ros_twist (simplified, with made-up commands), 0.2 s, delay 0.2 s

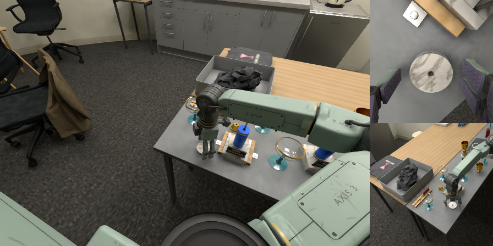R 600 124 787, 0 0 -100, -78 -62 0, 81. Base. Camera 228 34 1338, 61 29 -74, 43 -90 0

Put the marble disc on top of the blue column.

twist: {linear: {x: 0.000, y: 0.000, z: -0.003}, angular: {x: 0.00, y: 0.00, z: 0.00}}
gripper: {position: 0.081}
cmd_vel: {linear: {x: 0.000, y: 0.000}, angular: {z: 0.00}}
